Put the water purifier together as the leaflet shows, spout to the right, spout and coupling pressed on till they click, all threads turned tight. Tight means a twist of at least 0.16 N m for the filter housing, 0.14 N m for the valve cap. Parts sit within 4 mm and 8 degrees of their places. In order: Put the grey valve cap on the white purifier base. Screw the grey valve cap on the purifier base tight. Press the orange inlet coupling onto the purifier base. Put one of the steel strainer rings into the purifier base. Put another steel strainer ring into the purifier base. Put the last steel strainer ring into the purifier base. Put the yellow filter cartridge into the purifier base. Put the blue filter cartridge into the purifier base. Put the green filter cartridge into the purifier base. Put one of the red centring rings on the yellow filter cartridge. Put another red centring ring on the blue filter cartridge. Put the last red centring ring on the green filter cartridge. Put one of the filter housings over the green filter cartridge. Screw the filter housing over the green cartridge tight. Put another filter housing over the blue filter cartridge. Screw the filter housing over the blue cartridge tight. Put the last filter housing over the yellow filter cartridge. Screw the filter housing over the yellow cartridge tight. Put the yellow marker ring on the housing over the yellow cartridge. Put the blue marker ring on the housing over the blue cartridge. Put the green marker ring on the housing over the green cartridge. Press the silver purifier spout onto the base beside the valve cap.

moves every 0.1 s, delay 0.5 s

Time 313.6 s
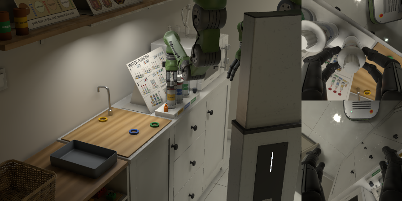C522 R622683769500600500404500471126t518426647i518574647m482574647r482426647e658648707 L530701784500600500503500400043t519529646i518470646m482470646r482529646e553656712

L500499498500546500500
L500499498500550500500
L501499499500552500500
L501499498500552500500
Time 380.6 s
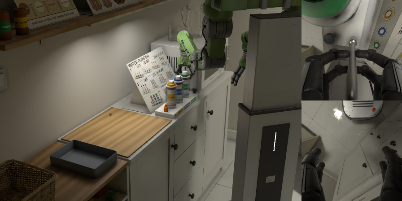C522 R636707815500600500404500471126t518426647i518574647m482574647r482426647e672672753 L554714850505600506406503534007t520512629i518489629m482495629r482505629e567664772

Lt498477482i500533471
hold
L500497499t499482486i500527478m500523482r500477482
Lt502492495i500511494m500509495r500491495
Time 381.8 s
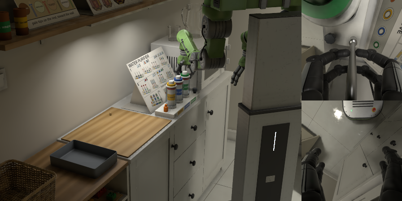C522 R636707815500600500404500471126t518426647i518574647m482574647r482426647e672672753 L554713849505600506406503534010t520515632i518488633m482493630r482507629e567663772

Lt499506500
Lt500501500r500505500
L500498499t500499500
L500490499t500499499
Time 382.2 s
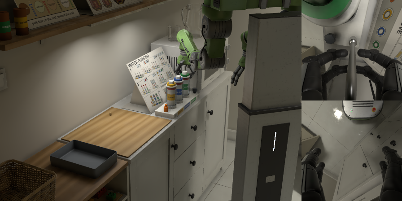C522 R636707815500600500404500471126t518426647i518574647m482574647r482426647e672672753 L554713850505600505406503534032t519525632i518477630m482481630r482519630e567663772

L500480499499500501500
L501468499497500503500
L501457500496500504500t500502500i500498501m500497500r500503501
L501450500497500503500t500505506i500492508m500492508r500508508
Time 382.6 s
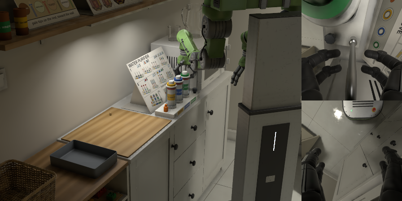C522 R636707815500600500404500471126t518426647i518574647m482574647r482426647e672672753 L554713849505600505406503534045t519531631i518470630m482470631r482529630e567663772

L501448499498500502500t500506507i500492508r500508508
L501450499m500495506
L501454499
L500465499
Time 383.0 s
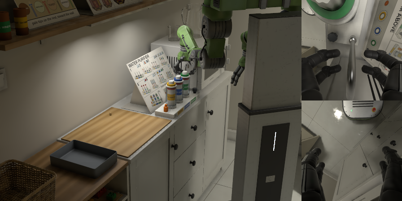C522 R636707815500600500404500471126t518426647i518574647m482574647r482426647e672672753 L553700849502600502406501534045t519531631i518470630m482470631r482530630e568656775

L500477499
L500488499499500500500
Lt500502501
hold
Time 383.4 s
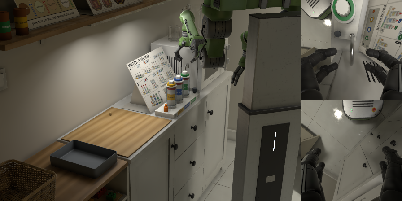C522 R636707815500600500404500471126t518426647i518574647m482574647r482426647e672672753 L554682850500600501406500534059t519536637i518462638m482462638r482538638e568642777

hold
hold
hold
hold
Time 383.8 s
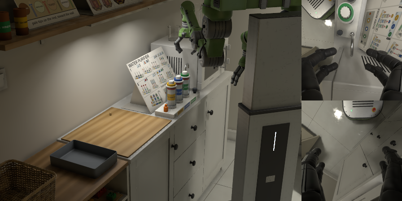C522 R636707815500600500404500471126t518426647i518574647m482574647r482426647e672672753 L554673850500600500406500534059t519537638i518462638m482462638r482538638e568637778

hold
hold
hold
hold
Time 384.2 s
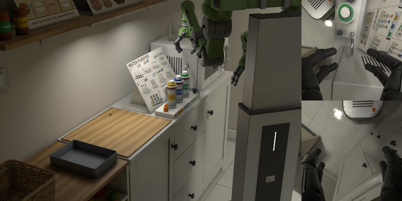C522 R636707815500600500404500471126t518426647i518574647m482574647r482426647e672672753 L554673850500600500406500534060t519538639i518462638m482462638r482538638e568637778

hold
hold
hold
hold
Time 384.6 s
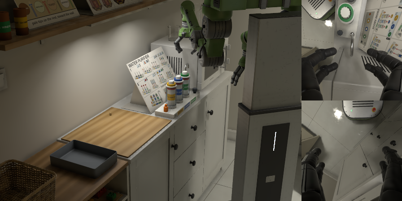C522 R636707815500600500404500471126t518426647i518574647m482574647r482426647e672672753 L554673850500600500406500534061t519538639i518462638m482462638r482538638e568637778

done
